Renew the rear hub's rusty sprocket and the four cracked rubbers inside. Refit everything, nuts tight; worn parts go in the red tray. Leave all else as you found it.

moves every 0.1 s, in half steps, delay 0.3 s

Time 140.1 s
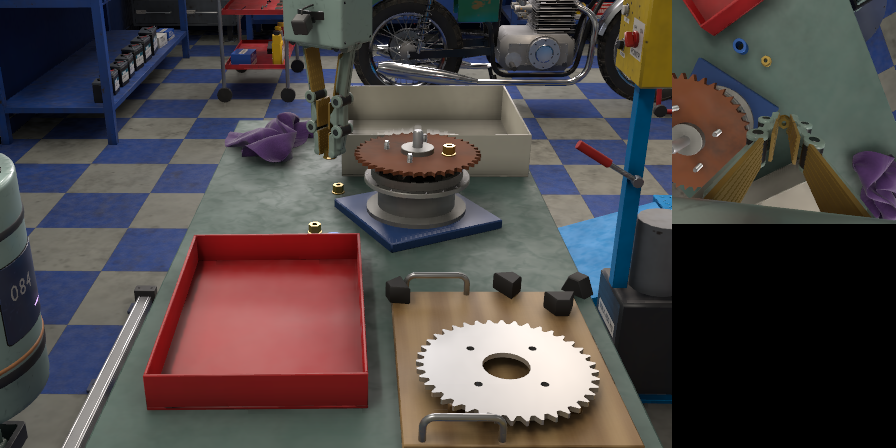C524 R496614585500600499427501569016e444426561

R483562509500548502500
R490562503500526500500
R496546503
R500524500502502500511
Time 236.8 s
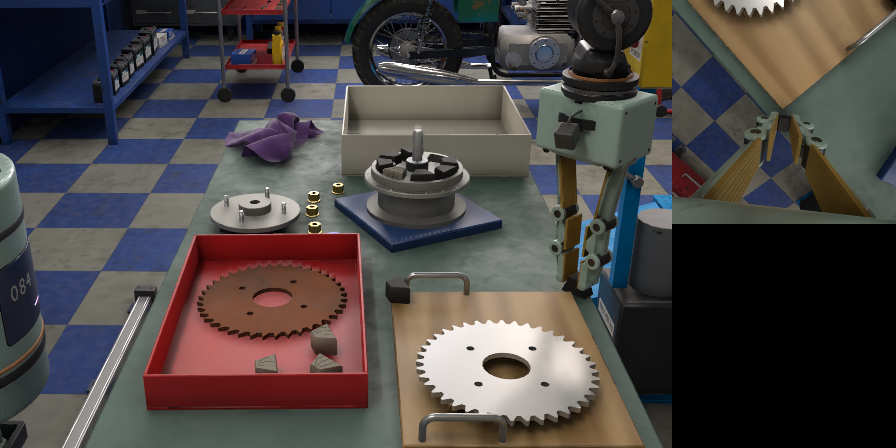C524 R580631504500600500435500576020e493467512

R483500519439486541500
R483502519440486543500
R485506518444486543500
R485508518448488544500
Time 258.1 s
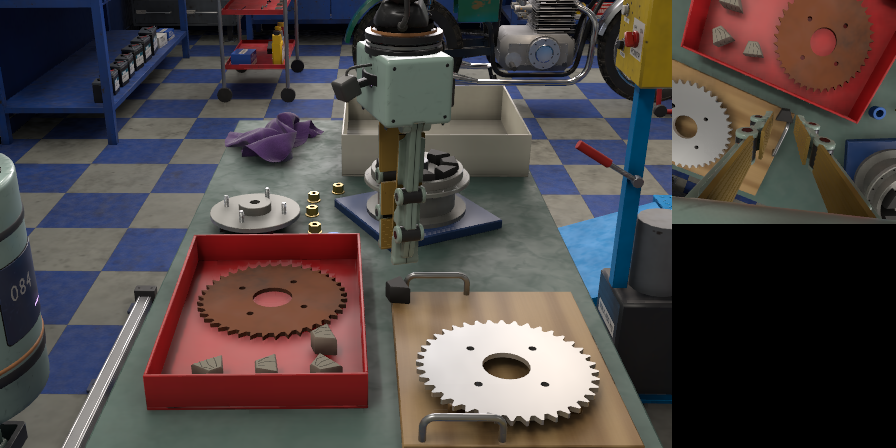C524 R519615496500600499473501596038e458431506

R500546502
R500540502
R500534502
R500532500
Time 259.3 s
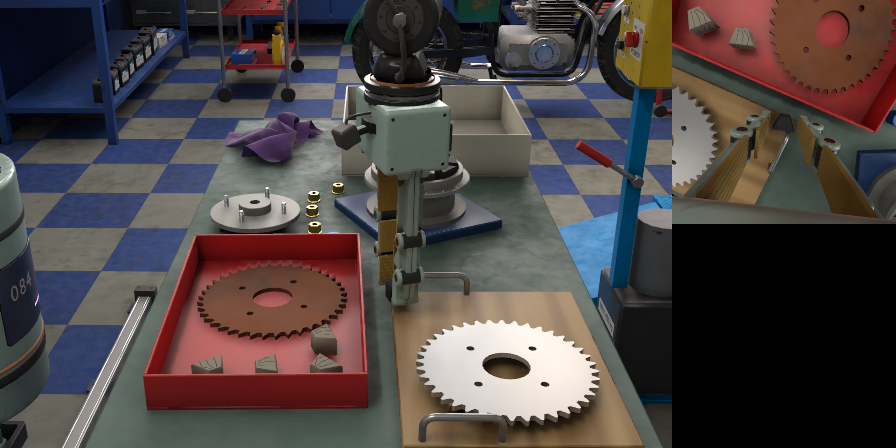C524 R519629496500600500473500596047e468439504

hold
hold
hold
hold
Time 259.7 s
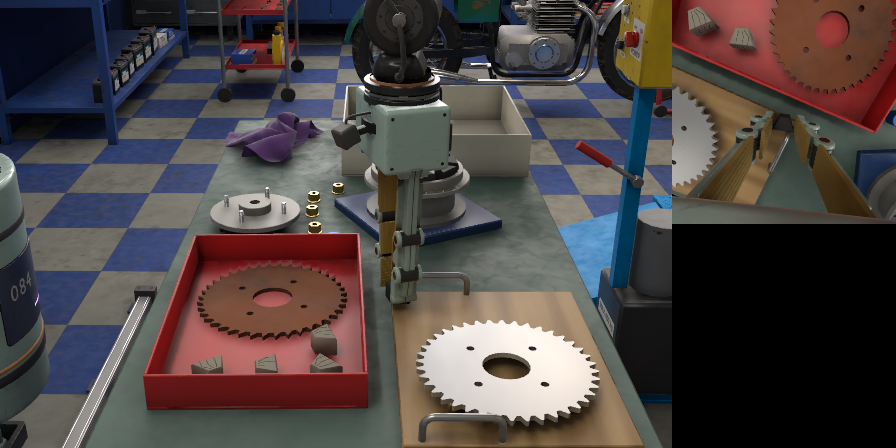C524 R519629496500600500473500596035e468439504

hold
R500480500
R500460500
R500448500
R502452500
R503454504
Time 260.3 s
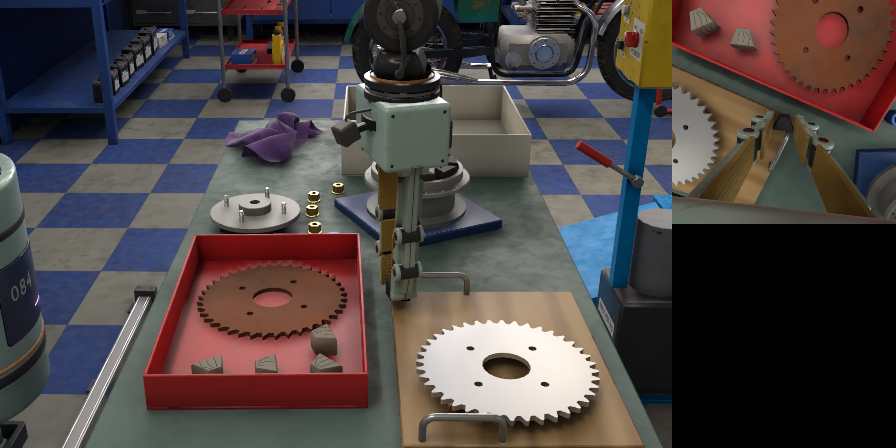C524 R519627496500600500473500596035e467438504

R504456514500500500500
R516480542
R529508573
R536536590
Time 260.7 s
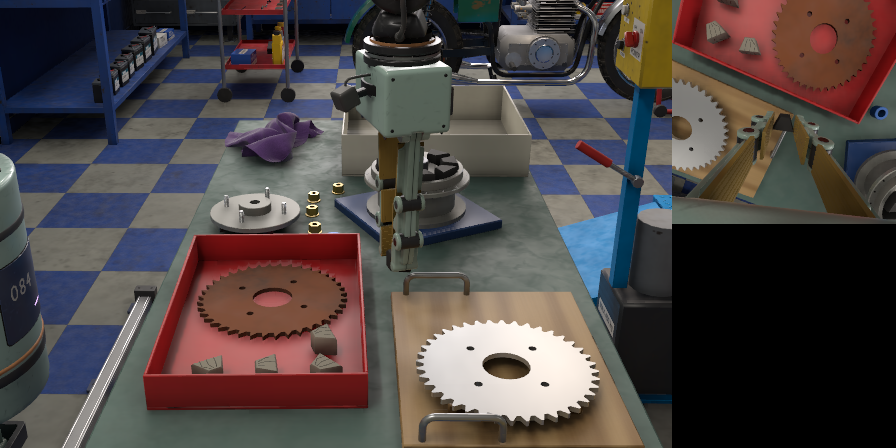C524 R519616497500600500473500596035e458431506

R533548588
R526560567
R517568544
R507556519
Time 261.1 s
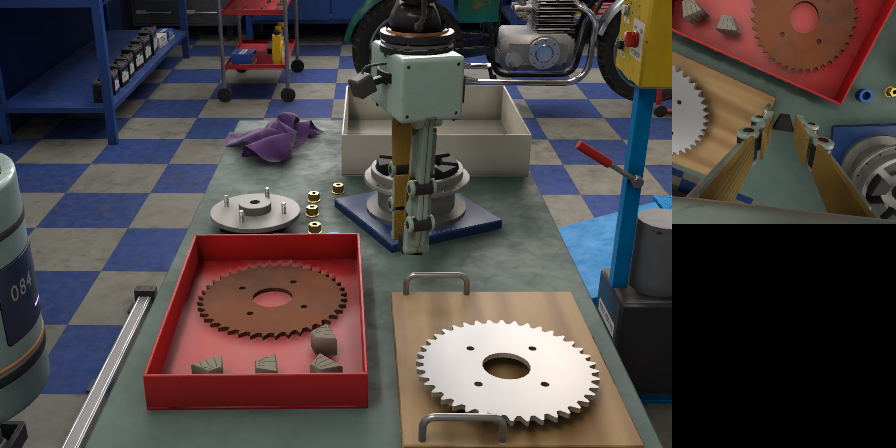C524 R526620513499600498473501596035e465435517

R501534506504500497513
R500512498
R500504498
hold
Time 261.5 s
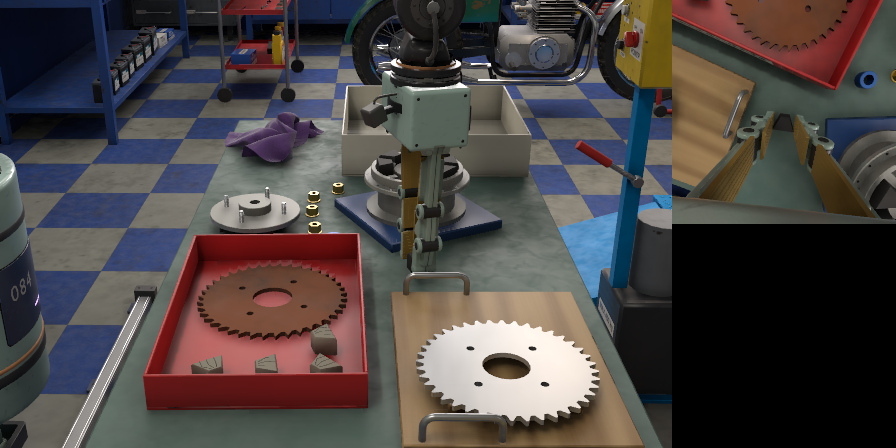C524 R528631519500600499473500596035e473443520

hold
hold
R500476500
R500454500500496500490
R500450500500472500500
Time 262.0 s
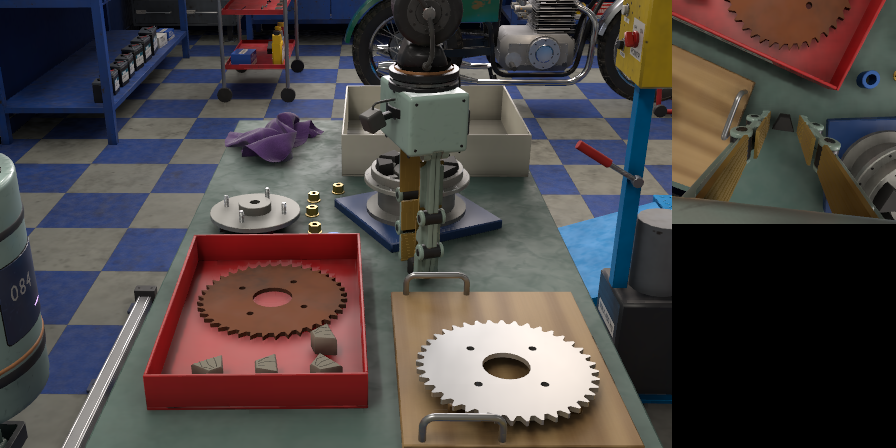C524 R528632519500600500473500596048e473443520

R500468500500444500500
R500484500500424500500
R498486500500416500500
R500490500498412500500
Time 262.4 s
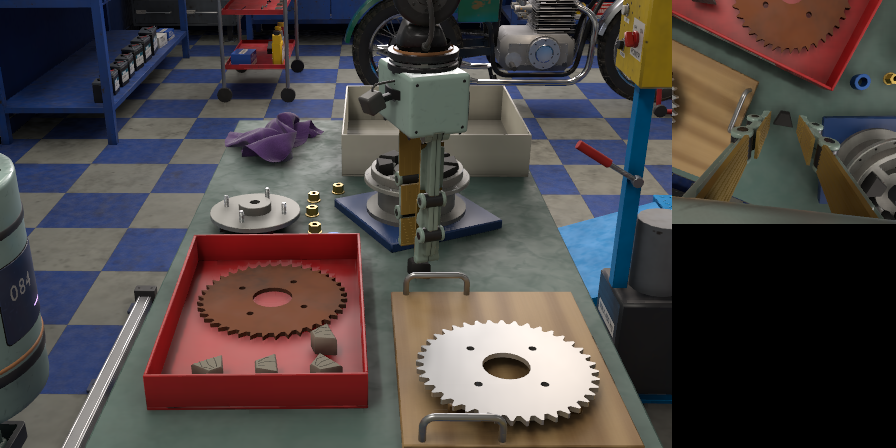C524 R528624519501600500461500592038e467438520

R500492500498412502500
R500490500500414500500
R502490500500414500500
R500488500500414500500
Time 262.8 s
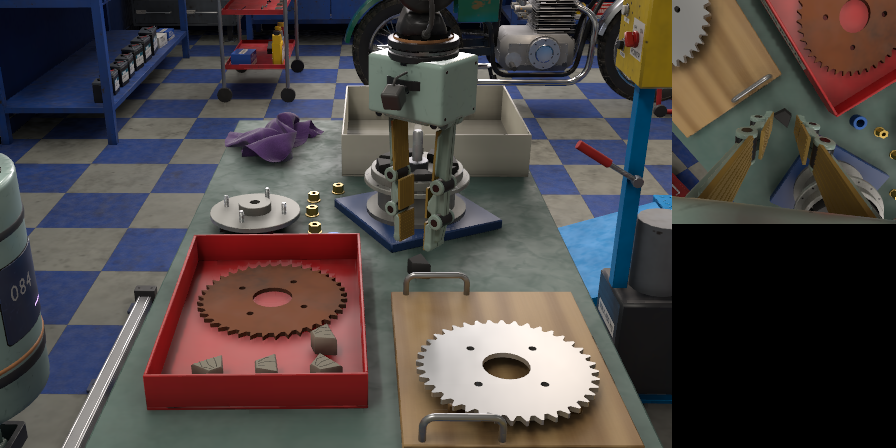C524 R528621519501600500416501554038e466436520

R500488500500412500500
R500492500500434500500
R500496500500468500500
hold
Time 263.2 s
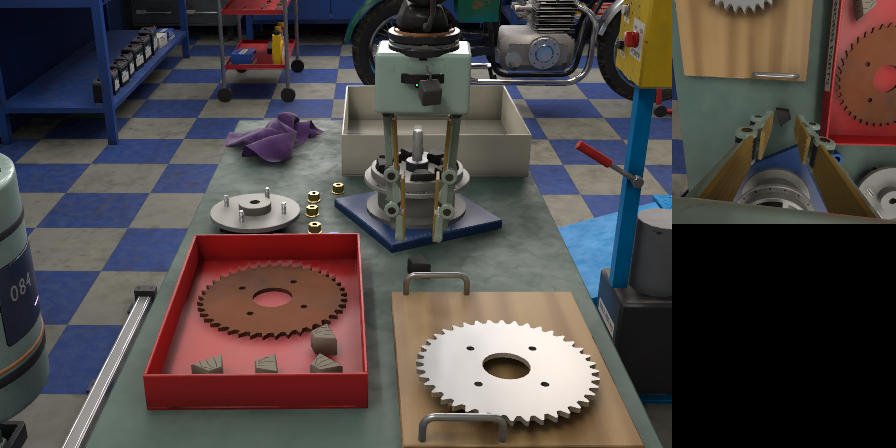C524 R528619519500600500400500503038e465435520

hold
R500526500500500500500
R500550500
R500554500
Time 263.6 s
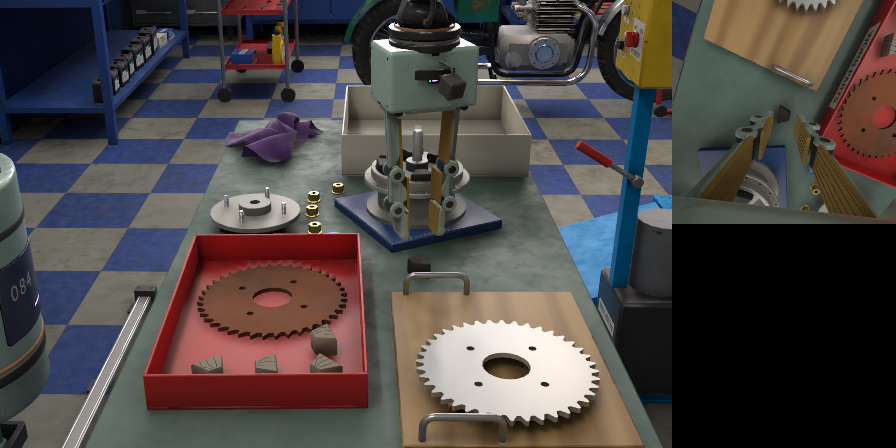C524 R528618519500600500404500473038e464435520

R500538500
R498528500
R500530500
R500518500
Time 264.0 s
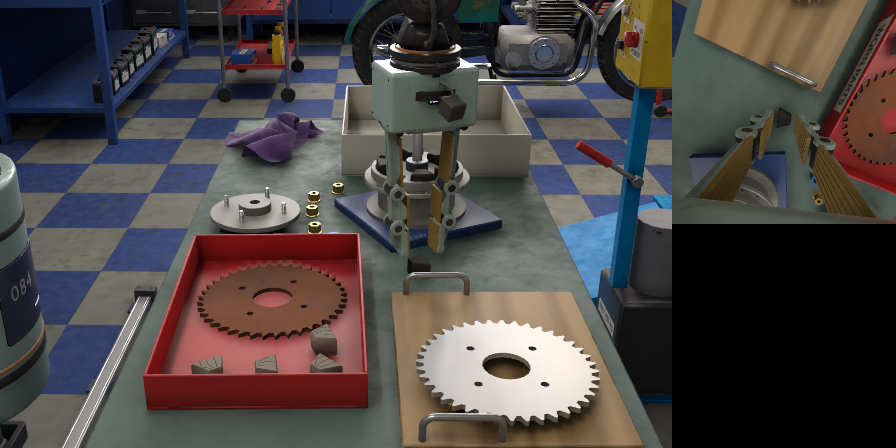C524 R528627519500600500404500473038e470440520

R500506500
hold
R500500500500500500476
hold
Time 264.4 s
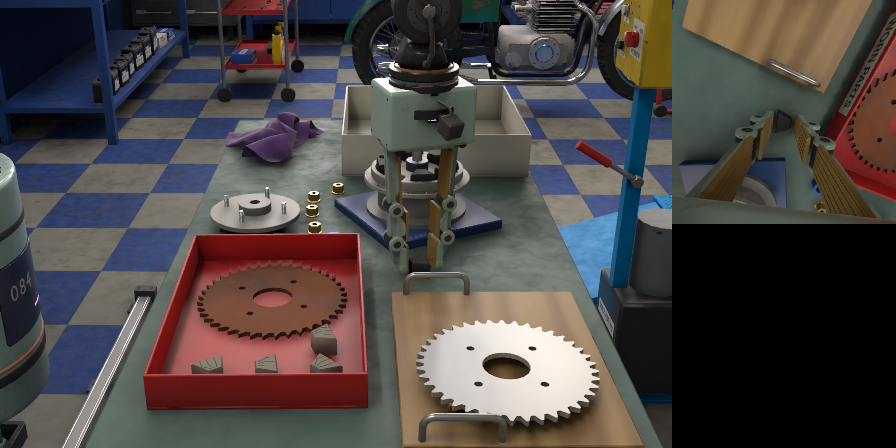C524 R528631519500600500404500473038e473442520

hold
hold
hold
hold
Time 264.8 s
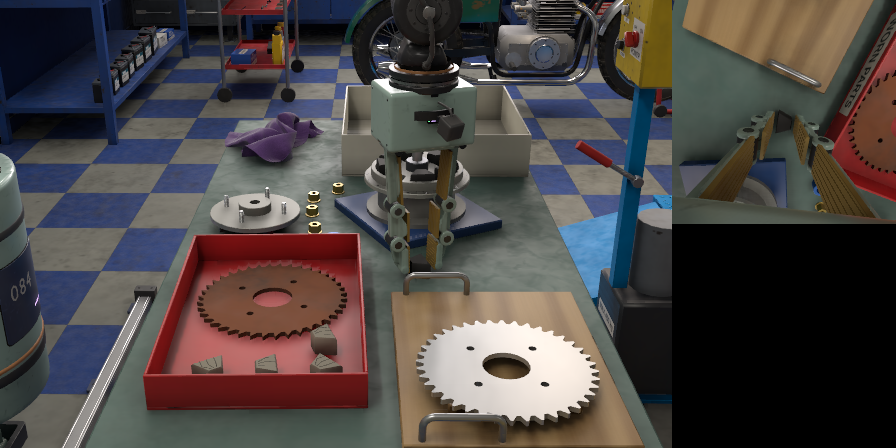C524 R528631519500600500404500473024e473442520

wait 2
R498472502
R499446506500504500500
R496432517500530500500
R498444525500560500500
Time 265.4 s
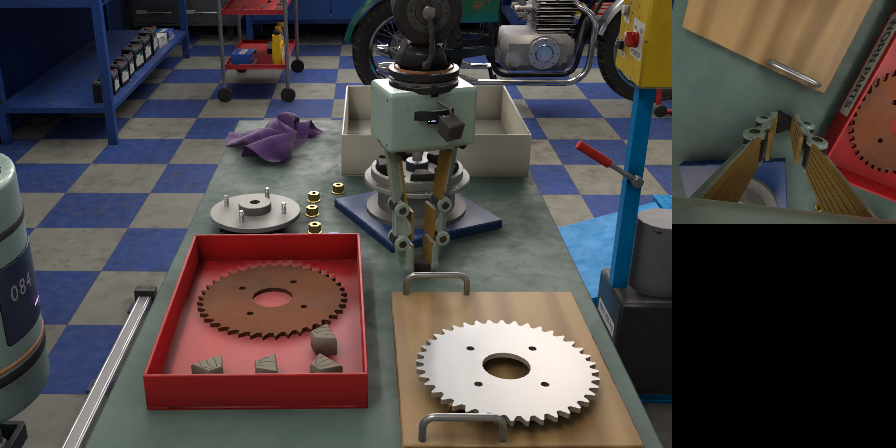C524 R528631519500600500404500473022e472441520

R497454533500576502500
R495458537500580502500
R495462537500580502500
R495464537502580502500
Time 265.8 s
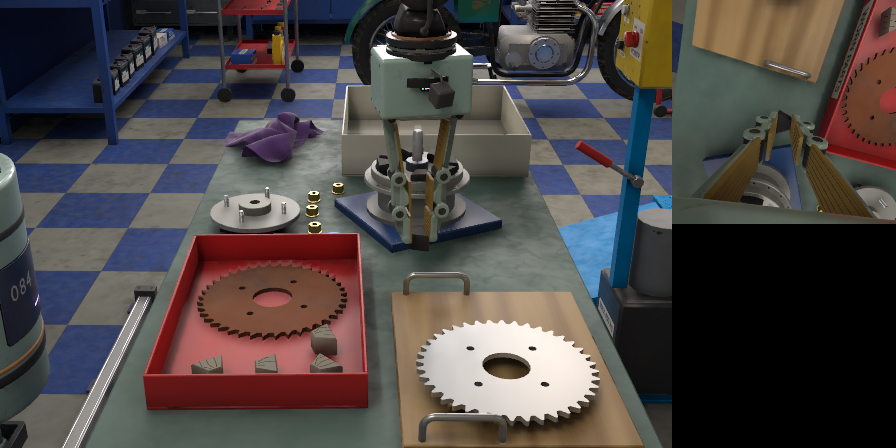C524 R527619523501600500400501501022e463434523

R495464537502580500500
R496466539502580500500
R496468541502580500500
R496472541502580502500
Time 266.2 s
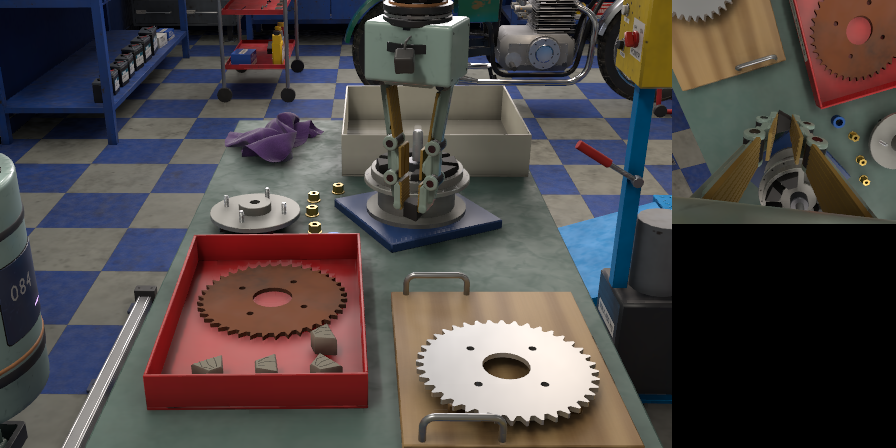C524 R527611530500600499416501555022e457429527

R495474545502578502500
R495478547500578502500
R495482547500578500500
R495484547502578500500
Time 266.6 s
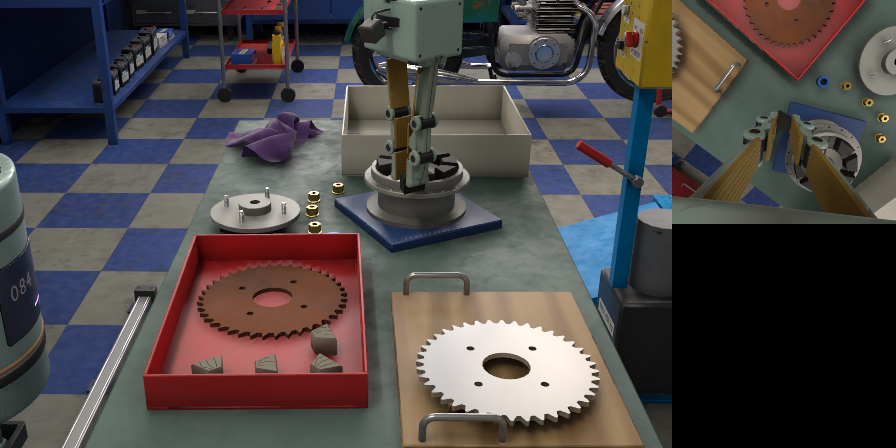C524 R526605539501600500460501591022e453426532

R493486548502576500500
R493488548502576500500
R495490547502578500500
R494508543502566500500
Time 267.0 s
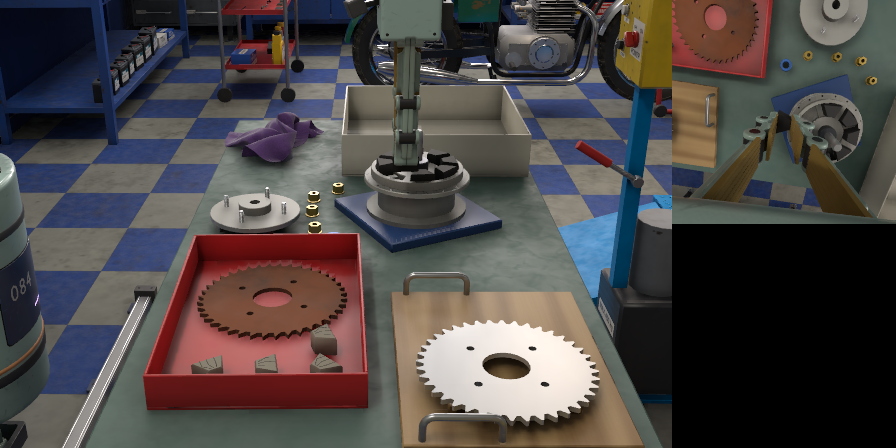C524 R524601548500600499514501599022e450425537

R495532535502550500500
R499538522502530500500
hold
hold
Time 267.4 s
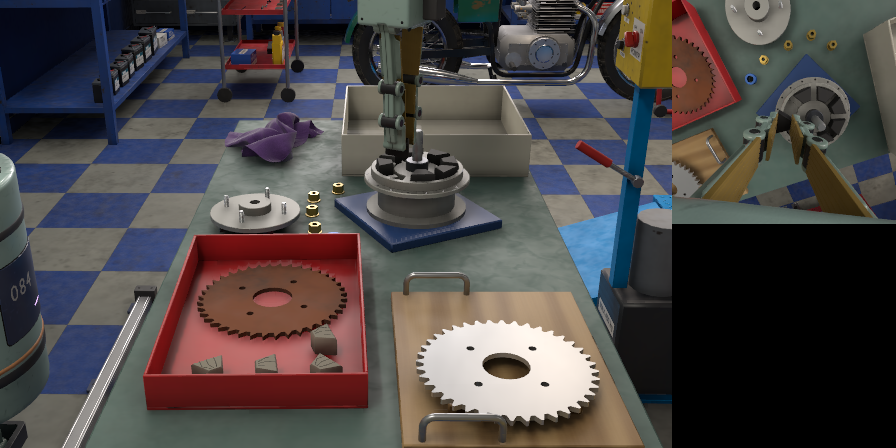C524 R523600557501600499556501583022e449425541

R500498500502500500500
hold
R498504500
R498512500
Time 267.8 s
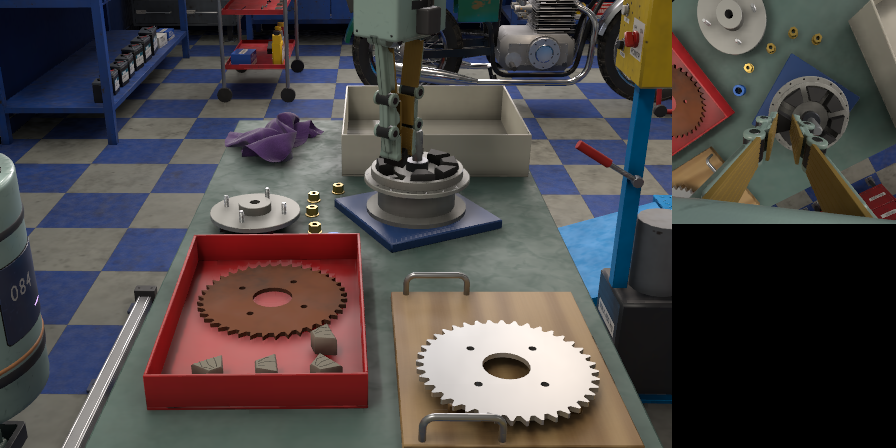C524 R523604559501600500567500575022e452427543

R498520500
R498524500
R500524500
R502522500
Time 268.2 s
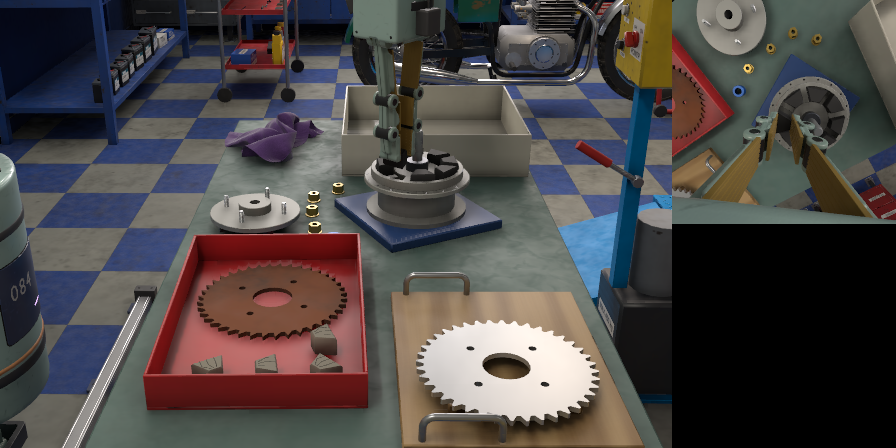C524 R523606560500600500567500574022e453428543

R502518500
R502516500
R500512500
R500508500
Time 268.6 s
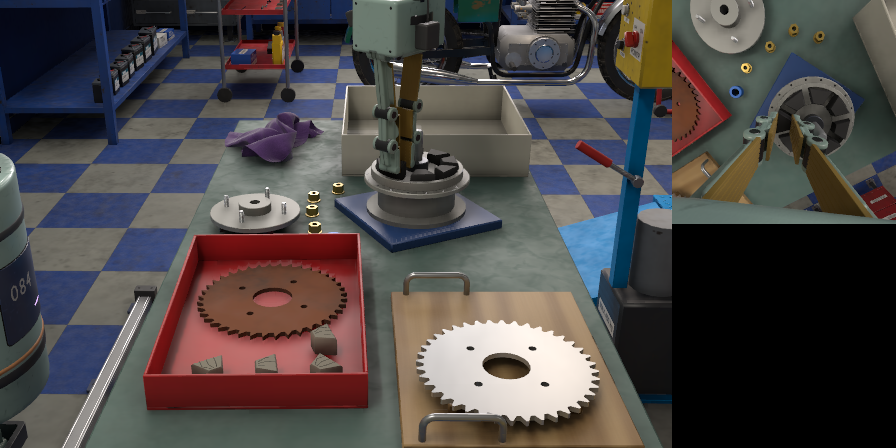C524 R523610560500600500567500574022e456430544

hold
hold
R502502500500500500510
R502502500500500500507
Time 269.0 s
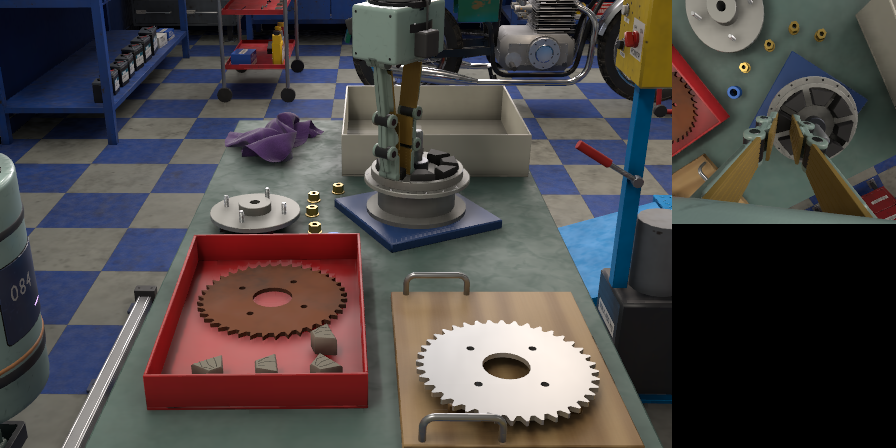C524 R523613560500600500567500574022e457431544

hold
R500504498
R500500500
R498490498
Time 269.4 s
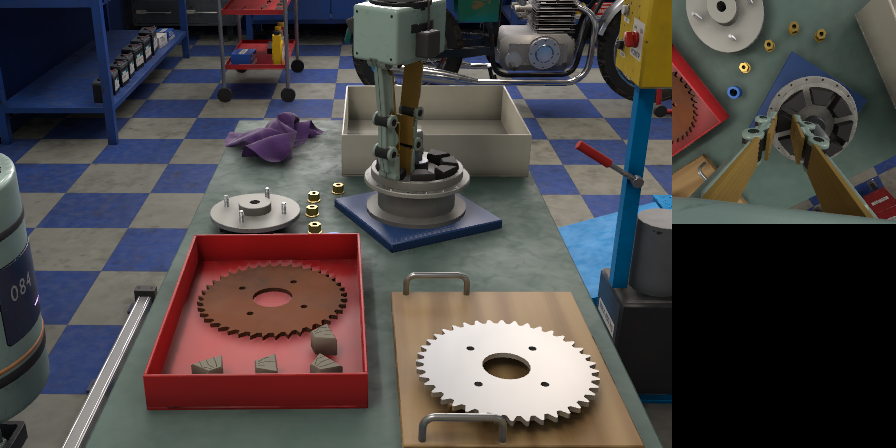C524 R523612560500600500567500574031e457431544

R498472498
R498450498
R500436500
R500432500
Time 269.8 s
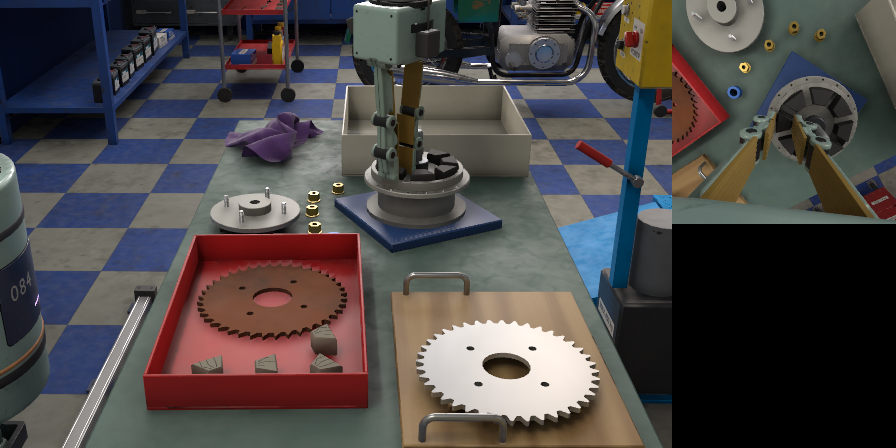C524 R523612559500600500567500574029e457431544

R494434501500496502500
R480442503500488502500
R460460504498476500536
R430498504498458500500
